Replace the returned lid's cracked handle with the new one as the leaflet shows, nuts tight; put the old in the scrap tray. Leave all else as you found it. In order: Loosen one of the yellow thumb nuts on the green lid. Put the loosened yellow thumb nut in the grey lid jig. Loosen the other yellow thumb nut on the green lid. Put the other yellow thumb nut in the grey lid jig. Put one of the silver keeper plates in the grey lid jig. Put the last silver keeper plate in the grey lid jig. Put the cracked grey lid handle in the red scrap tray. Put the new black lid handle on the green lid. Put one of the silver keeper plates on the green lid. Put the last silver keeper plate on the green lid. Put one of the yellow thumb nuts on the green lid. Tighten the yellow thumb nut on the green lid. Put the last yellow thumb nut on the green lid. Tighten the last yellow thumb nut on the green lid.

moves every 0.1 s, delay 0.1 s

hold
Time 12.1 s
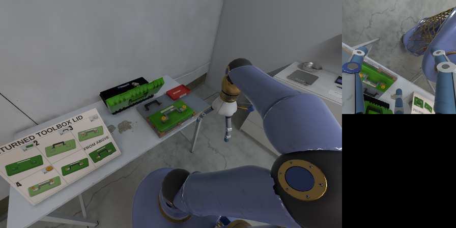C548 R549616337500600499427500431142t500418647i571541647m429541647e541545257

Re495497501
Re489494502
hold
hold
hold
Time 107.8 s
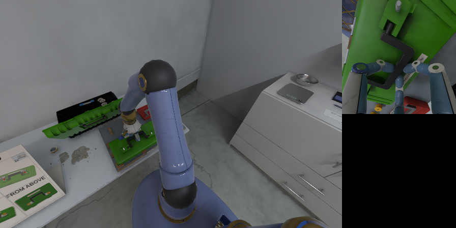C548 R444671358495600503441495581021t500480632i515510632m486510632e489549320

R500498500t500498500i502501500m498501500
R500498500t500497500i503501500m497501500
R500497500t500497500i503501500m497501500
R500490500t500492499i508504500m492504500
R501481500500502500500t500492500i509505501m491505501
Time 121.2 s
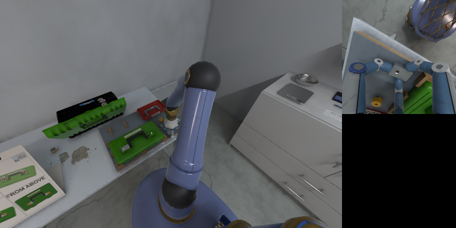C548 R499679370500600500420500440031t500476631i520511632m479511632e519552325

R500478500
R500468500i493498497m507498497
R491463497500501500500
R477462493
R463471489
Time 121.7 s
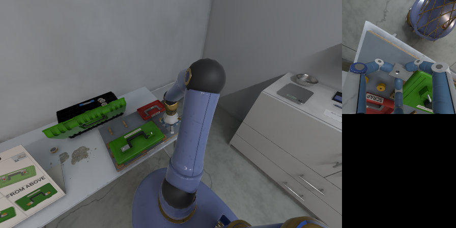C548 R497666369500600500419500441030t500477632i520511632m479511632e517545315

R453488486
R452500486i493499497
R458502487
R466502489
R472502491499501501500
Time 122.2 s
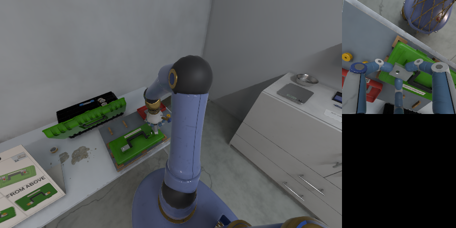C548 R475659363501600501419501441030t500477632i520511632m479511632e508542311

R481501494
hold
R499500500t500501500
hold
hold
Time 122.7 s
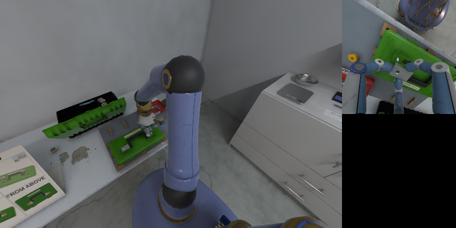C548 R467659360500600500419500442030t500477632i520511632m479511632e505543313

hold
R504504498500499502500
R507508497500498503500
R505509498
R502508500m507499497
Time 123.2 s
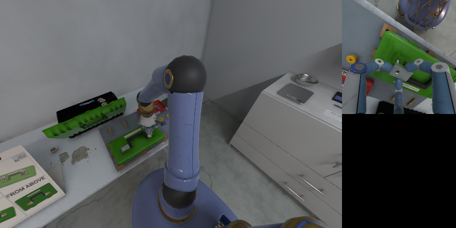C548 R468661360498600500420498441030t500477632i520511632m479511632e506543313

R500507500e503503506
R500506500
R500508500i493499497
R500509500
R500508500m508499497
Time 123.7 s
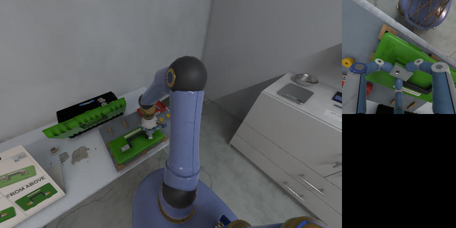C548 R469666360497600500420498440030t500477632i520511632m479511632e507545316

R500506500
R500503500
R500501500
hold
hold
R500501500500499500500t500500499i496499499m504499499
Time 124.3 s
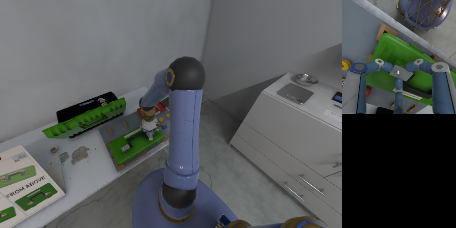C548 R469668360497600500420498440030t500477632i520511632m479511633e507546318

R500501500500498500500t500500501i499500500m501500500
R500500500500498500500t500499500i501500500m499501500
R500499500t500498500i502501500m498501500
Rt500497500i502501500m498501500
R500497500t500498500
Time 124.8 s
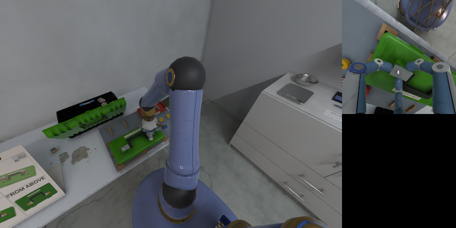C548 R469668360497600500421497439033t500476632i522512632m478512633e507546318

R500490500i501501500m499501500
R501482501
R505476509t500499500
R511474519500500499500
R519483534500501499500
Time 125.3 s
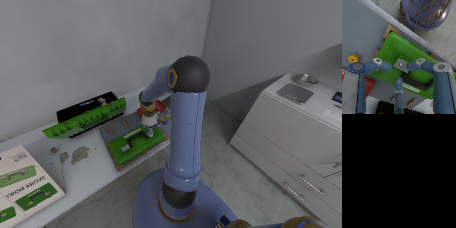C548 R470660362497600500421498439037t500474632i523513632m477513633e508543314

R526494546
R530501553500501499500
R531503553
R530505551501501499500
R529508548
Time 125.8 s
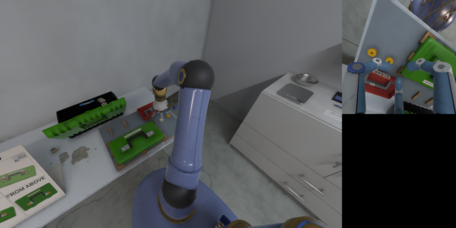C548 R485657387499600499420498440037t500473632i523513632m477513633e514550324

R522515539501501499500
R516523528
R509527516502501499500
R503525507
R500515502
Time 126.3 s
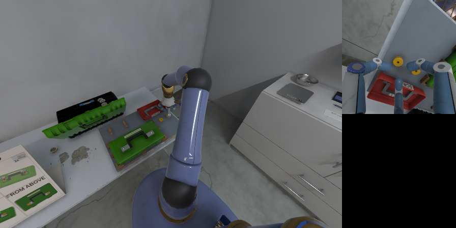C548 R494668403499600500419499441037t500473632i523513632m477513633e518563337

R500505500
hold
R500500500500500500500
R500500500
R500501500
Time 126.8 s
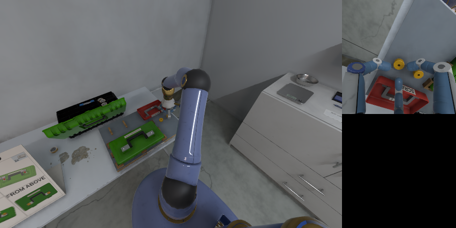C548 R494670403500600500419500441037t500473632i523513632m477513633e518564338

R500508500500502500500
R500516500499503500500
R500517500
R500514500500501500500
R500508500
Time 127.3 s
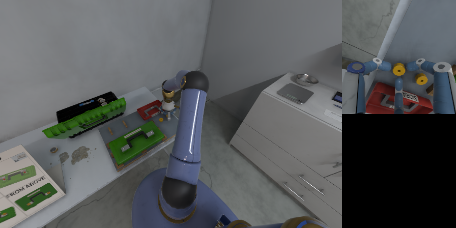C548 R494676403500600499418499443037t500473632i523513632m477513633e518567341

hold
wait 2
Rt500505501i496498500m505498500
hold
Rt500505500i496498500m505498500
Rt500503500i496498500m505497500
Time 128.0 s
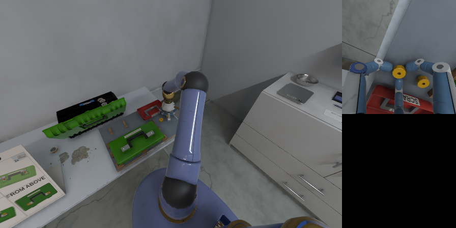C548 R494678403500600500417500444031t500477633i520512632m480512633e518568342

Rt500503500i496498500m505497500
Rt500503500i496498500m505497500
Rt500500499i498499499m502499498
Rt500501498i496497497m505497496
Rt500504497i493496495m507496494
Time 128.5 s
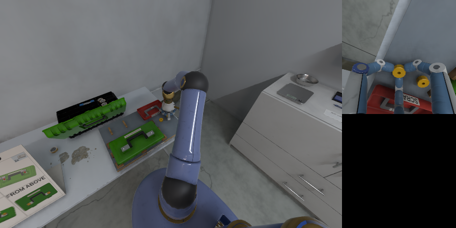C548 R494677403500600500417500444024t500479633i517510633m483510633e518568342

hold
R500496500t500504497
R500490500
R500481500500494500500m506497497
R500472500500483500500e508491491
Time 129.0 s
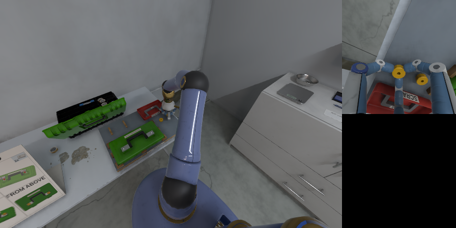C548 R494675403500600500418500443023t500480631i517509632m484509632e518567341

R498466496500471500500e510488487
R495460490500463499500e509484483
R487465478500458500500
R479479464500454500500
R474492454500452500500
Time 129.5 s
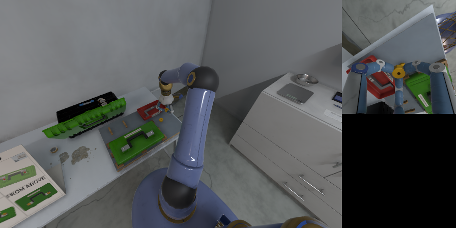C548 R490657397500600500467500405023t500480631i517509632m484509632e522559333

R472498451500452500500
R473501453499454500500
R475502456499457500500
R478502461499463500500e512500495
R481502467499468500500e522510504
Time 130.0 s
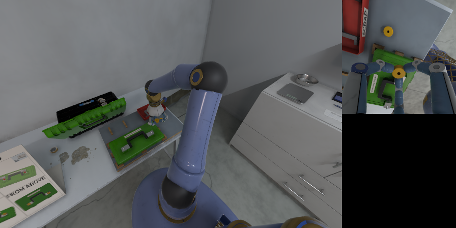C548 R476656372501600501550500413023t500480631i517509632m484509632e522550322

R485501473499473501500e523514509
R487501478499479501500e518513509
R492500485499486500500e512510508
R496500494t500502499i495497496m505497497
Rt500502500i496498497m504497498
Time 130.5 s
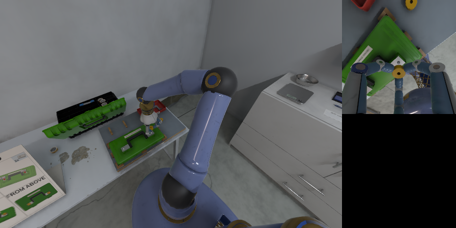C548 R470657360501600500580500440023t500480631i517509632m484509632e531556324

hold
Rm504498498
R500502500
R500506499
R500509499
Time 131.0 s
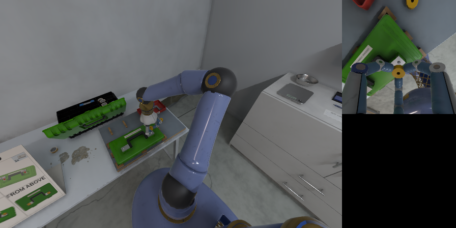C548 R469658360501600500579500439023t500479633i517509631m484509632e531556325

R500508499500500499500
R500507500
R500507500
R500507500
R500506500
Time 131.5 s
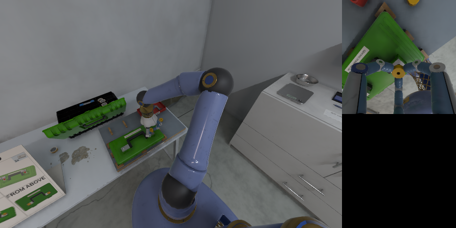C548 R469662360501600500580499439023t500479633i517509631m484509632e530557327

R500505500
R500504500
R500503500
Rt500503498i497498499
hold
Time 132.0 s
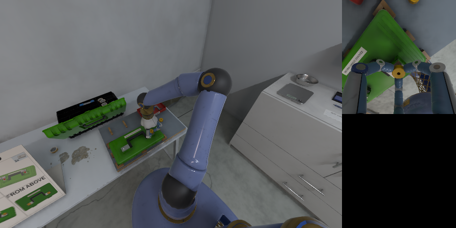C548 R469664360501600500580499439023t500480632i517509632m483509632e530558329

Ri496498498m505497497
hold
R500500500500513500500i495497497
R500500500500537500500t500503498
R500500500501554500500
R500500501501559500500t500504498i494497497m506496497
R500500501501559500500
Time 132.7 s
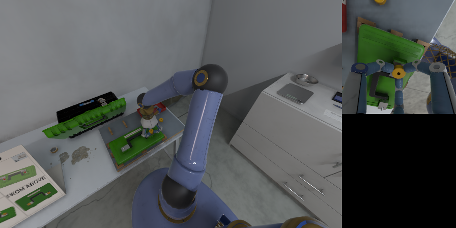C548 R469664360501600500533500406023t500480632i517509631m484509632e525554326

R500500501500560500500
R500500500500560501500e483491490
R501500500501560501500
R501500500500560500500
R501500500500559500500
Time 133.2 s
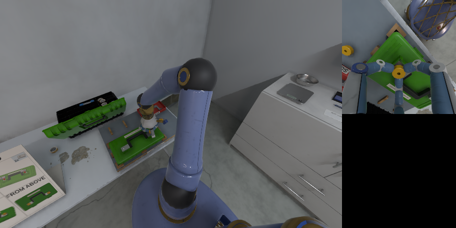C548 R469664360501600501429501430023t500480632i517509631m484509632e514547319

R501500501500559500500
R500500500500560500500
R500500500500560500500
R501500500500559500500e489497496
R501500500500559500500
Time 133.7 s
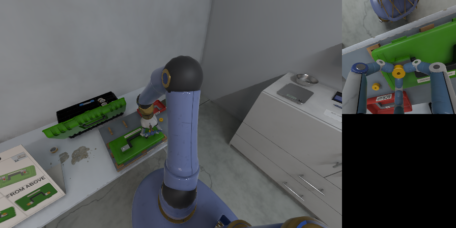C548 R469664360501600500406501533023t500480632i517509632m484509632e505544315

R500500500500560501500
R500500500500560501500
R500500500500560500500
R500500500500559500500
R500500500500559500500
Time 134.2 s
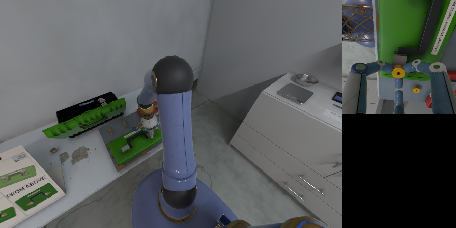C548 R470664360501600500489501599023t500480632i517508632m484509632e498543313

R500500500500559500500e493499496
R500500500500559500500i493498497m505495496
R500500500500560500500
R500500500501560500500
R500500500501560500500
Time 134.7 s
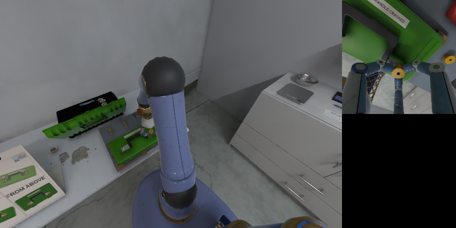C548 R470664360501600499584500554022t500480632i516509632m483508632e493543310

R500500500500559500500
R500500500500559501500
R500500500500560501500
R500500500500560500500e493500498
R500500501500560500500
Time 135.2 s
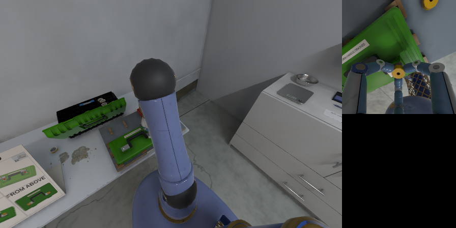C548 R470664360500600500585500447023t500480632i516509632m483508632e488542308

R500500501500553500500e487501495
R500501500499542500500e477504492
R500501500499535500500i496497497m507496496e463507487
R500501500500532500500e452512483
R499500501501521500500e463510487
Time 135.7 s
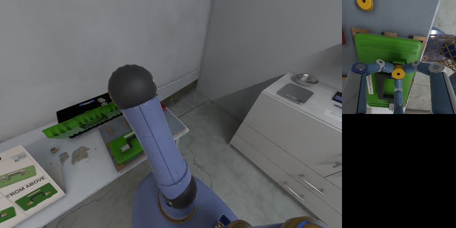C548 R470664360499600500516500401022t500480632i516509631m483508632e478544304

hold
R501500501500501499500
hold
hold
R501500501500498500500m505496497
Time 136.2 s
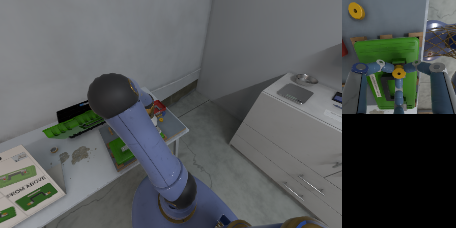C548 R470664360500600501503501400023t500480632i517509631m484509632e468546300

R500500501500497500500t500501499i498499499m502498499e496502499
R500500501499495500500t500499500i501500500m500500501e495503499
R500500500499489500500i501500500m499500500
R501500500500470500500t500498500i502500500m499501500
R501500500500451500500t500497500i502501500m498501499
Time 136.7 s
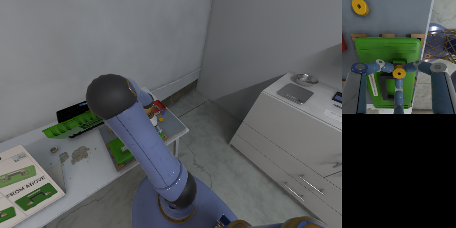C548 R470664360500600500517500401025t500479632i518510632m482509633e468547300

R501500500500442500500t500497500i502501500
R500500500500440500500m499501499
R500500500500440500500
R500500500500440500500m499501500
R500499500500441500500
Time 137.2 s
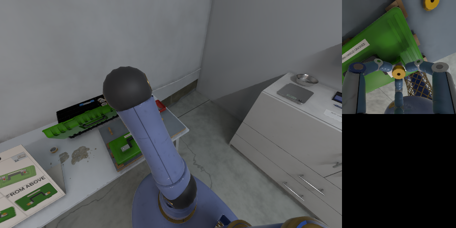C548 R470664360500600500595500469031t500476632i520511632m480511632e475544303

R500499500500441500500t500500501m499501501
R500499500500441500500i501501501
R500500500500440500500
R500500500500440500500
R500500500500441501500
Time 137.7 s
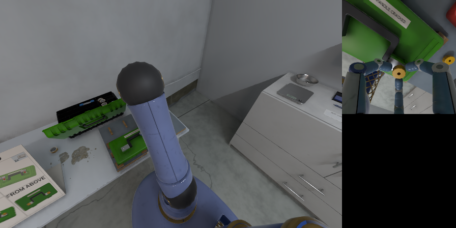C548 R470664360501600500569500572032t500476633i521512633m479512633e482543306

R500500500500441501500
R500500500500440500500
R500499500500440500500
R500499500500441500500
R500500500501441500500
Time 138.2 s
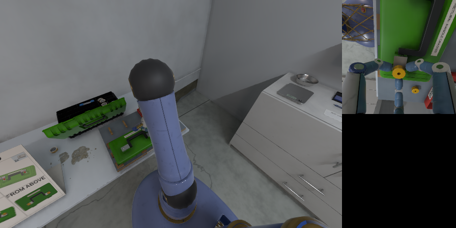C548 R470664360500600500465500594032t500476633i521512633m479512633e488542308

R500500500501440500500
R500500500500440500500
R500500500500441499500
R500500500500441499500
R500500500500440500500
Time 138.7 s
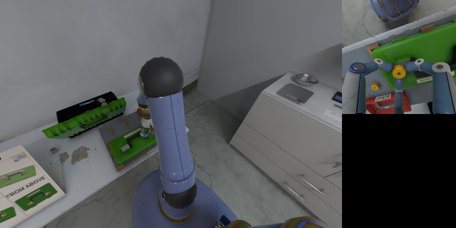C548 R469664360501600500400501510032t500476633i521512633m479512633e492542310

R500500500500440500500
R500499500501441500500
R500499500501441500500
R500500500500440500500
R500500500500440500500
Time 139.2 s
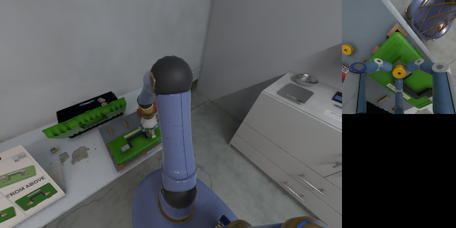C548 R469664360500600500448500415032t500476633i521512633m479512633e498543312

R500500500500441500500
R500500500501441500500
R500500500501444500500e520504509
R501499500500465500500
hold
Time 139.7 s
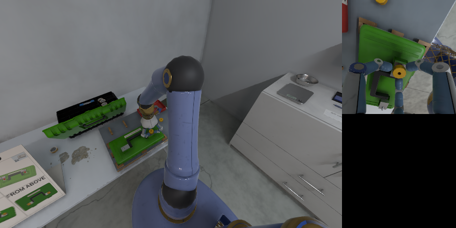C548 R469664360500600500548500413032t500476633i521512633m479512633e505544315

R499500500500499500500
hold
Rt500503500i497498500m503499500
R500500499500501500500t500505500i495497500m505498500
R500500499500502500500t500505500m505497500e505501501
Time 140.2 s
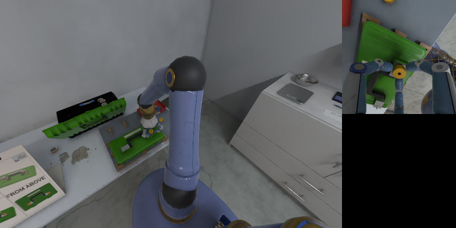C548 R469664360500600500552500414030t500477633i520511633m480511633e507545316

R500500500500503500500t500504500i495497500m504497500e506502503
R500500500500503500500t500499499i498499499m501499499e505501502
R500500500500504501500t500501498i496498497m504498497
R500500500500508501500t500503497i493497495m506496495
R500500500500528500500t500505497i492496495m507495495
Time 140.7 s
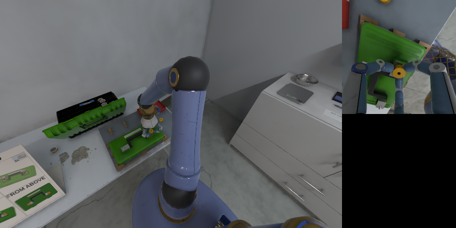C548 R469664360499600500546500411024t500479632i517509633m483510633e509545317

R500500500499548500500
R500499500499558500500t500504498i493497496
R500499500500560500500
R500500500500560500500
R500499500499560500500
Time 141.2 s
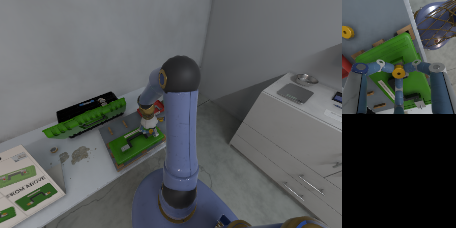C548 R469665360500600501456500410023t500480632i517509632m484509632e503543314

R500499500499559500500
R500500500500559500500
R500500500500560500500
R500499500499560500500
R500499500499559500500
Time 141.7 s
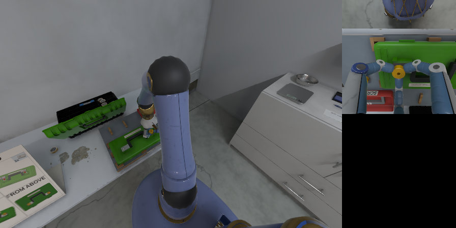C548 R469665360500600500400500500023t500480632i517509632m484509632e496543311

R500500500500559500500
R500500500500560500500
R500499500500560500500
R500499500500560501500
R500500500500559501500
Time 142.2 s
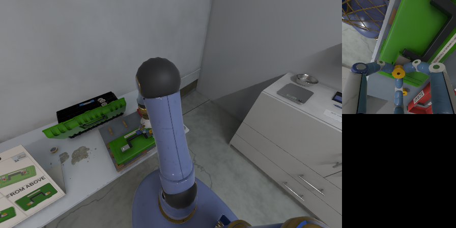C548 R469664360501600500457500590023t500480632i517509632m484509632e491542309

R501500500500559500500
R500500500499560500500
R500500500500560500500
R500499500500559500500
R500499500500560500500
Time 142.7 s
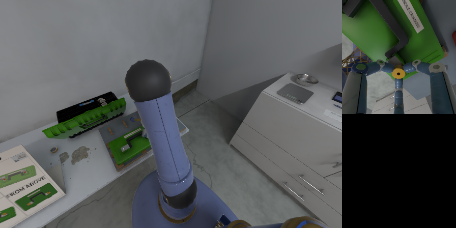C548 R470665360500600500562500578023t500480632i517509632m484509632e486543307

R500500500500560500500
R500500500500560500500
R500500500500559500500
R500500500500559500500
R500500500500560500500
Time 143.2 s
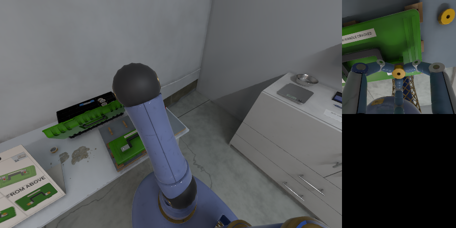C548 R470665360500600500598500478023t500480632i517509632m484509632e480543305

R500500500500560500500
R500500501500559500500
R500500500500559500500
R501500500499556500500e472509490
R500500500499535500500
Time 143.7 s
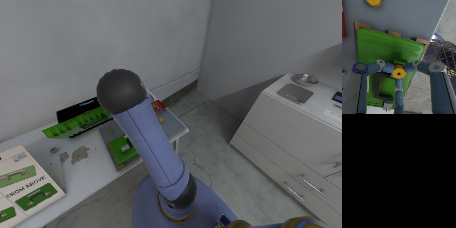C548 R470665360500600500523500403022t500480632i517509632m484509632e473545302

R499499501500512500500
Rt500503499i495497497m506496497
Ri494497497
Rt500502499i495498497m505497497
R501500500500499500500t500501499i498499499m502499499e495502498
R500500500500497500500t500499500i500500499m499500500e493503498
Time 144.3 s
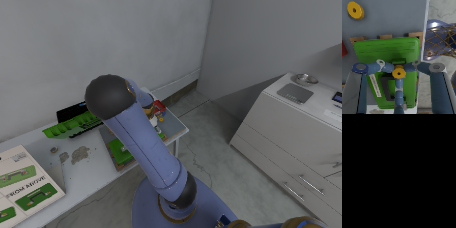C548 R470664360500600500503500400023t500480632i517509632m484509632e467547300

R500500500500495500500i501501500m499500500e495502498
R500500500500490500500t500498500i502501500m498501500e498501500
R500500500500471499500t500497500i502501500
R500500500500452499500i503501500m498502500
R501500500500444500500i502501500
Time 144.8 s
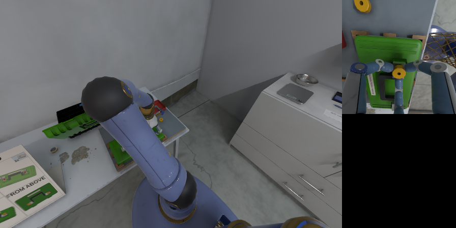C548 R470665360500600500526500403028t500478632i519511633m481510633e466547300

R500499500500442500500m498501500e522492507
R500499500500441500500
R500499501501442501500
R500500500500442501500
R500500500500442500500
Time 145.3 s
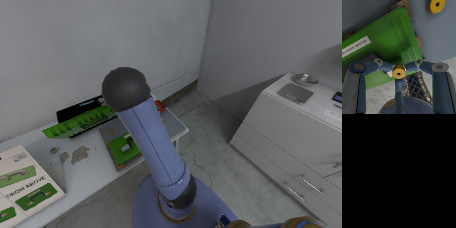C548 R470665360500600500597500477032t500476632i521512633m479512633e476544303

R500500500500442500500
R500499500500442500500
R500499500501442500500t500499501
R500500500500442500500
R500500500500442500500
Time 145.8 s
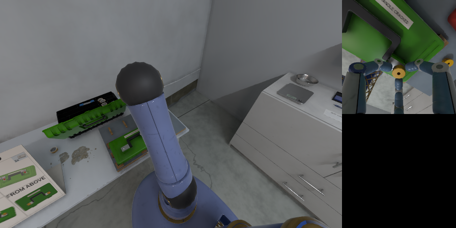C548 R470665360500600500565500576032t500476632i521512633m479512633e482543306

R500500500500442500500
R500500500500442500500
R500499500500442500500
R500499500500442500500
R500500500500442500500
